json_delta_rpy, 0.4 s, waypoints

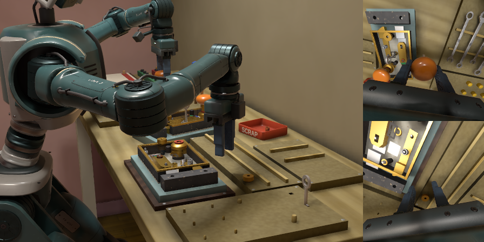R 431 -254 68, -1 0 -100, 63 78 0, 38. L 340 232 148, 0 0 -100, -20 98 0, 51. Base. Camera 201 -1373 460, 11 96 -27, 99 -13 -3

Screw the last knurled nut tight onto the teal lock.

{"right": {"position": {"x": 41.2, "y": -45.6, "z": -28.7}, "rotation": {"roll": -0.2, "pitch": -0.6, "yaw": 38.0}}, "left": {"position": {"x": 0.0, "y": 0.0, "z": 0.8}, "grip": 0.37}}
